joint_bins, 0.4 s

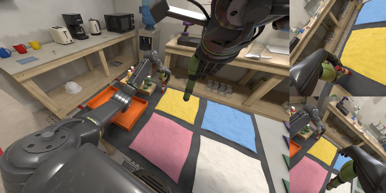R joints 127 13 -79 107 -87 101 -85, 360 33 343, 0 0 -100, 100 0 0, 96, tips 15 -12 123, 21 106 124, 4 106 125, -13 107 122, -28 104 102. L joints 59 15 -14 66 42 -89 -27, 645 197 102, 0 0 -100, -77 63 0, 9, tips 15 -34 125, 25 -57 126, 6 -57 126, -10 -41 60, -21 -40 54. Torso joints 368. Base. Head 30 45. Camera 94 41 520, 62 35 -71, 49 -87 0

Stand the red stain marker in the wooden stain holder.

128 128 128 128 128 128 128 255 128 128 128 128 128 128 128 128 128 128 128 128 128 128 128 135 130 129 136 130 115 135 0 128 128 128 128 128 128 128 128 128 128 127 126 128 128 127 128 128 128 128 128 128
